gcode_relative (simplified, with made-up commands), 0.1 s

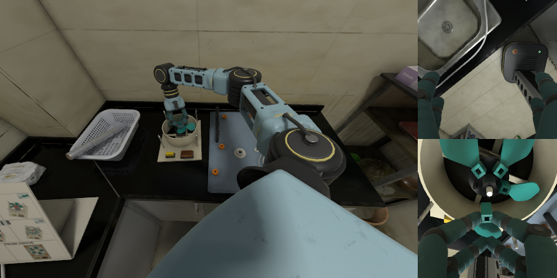R 517 -313 124, -28 13 -95, -41 -91 0, 6, tips 18 -12 129, 19 11 130, -19 4 130, -19 -6 130. L 231 392 330, 0 0 -100, 0 -100 0, 112, tips 19 66 131, 19 -66 131, -19 -66 131, -19 66 131. Base. Head -48 51. Camera 104 -55 599, 42 -46 -78, -74 -67 0

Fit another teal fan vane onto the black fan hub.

T1 G91 G1 X0.0 Y0.0 Z0.0 A0.0 B0.0 C0.0 S0.0
